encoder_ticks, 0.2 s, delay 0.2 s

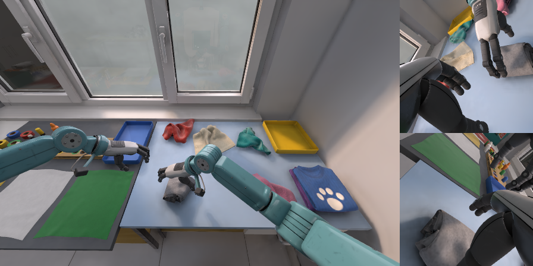R joints 46 5 -53 88 45 -67 -20, 458 93 766, 1 7 -100, 27 96 7, 96, tips 15 -21 118, 21 114 119, 4 116 120. L joints 68 65 -71 104 95 -45 -32, 503 244 838, 5 -7 -100, -50 86 -8, 60, tips 15 -9 124, 21 -84 125, 4 -84 125. Torso joints 243. Base. Head 0 43. Camera 177 0 1303, 73 0 -68, 0 -100 0
2569,2102,1442,3048,2562,1290,1822,96,15,-21,118,21,114,119,4,116,120,2820,2784,1241,3228,3124,1538,1687,60,15,-9,124,21,-84,125,4,-84,125,243,0,0,2048,2049,2536

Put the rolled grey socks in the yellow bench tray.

2548,2100,1432,3003,2558,1338,1789,96,15,-21,118,21,115,119,4,115,121,2821,2784,1241,3228,3124,1538,1687,60,15,-9,124,21,-84,125,4,-84,125,243,0,0,2048,2048,2536
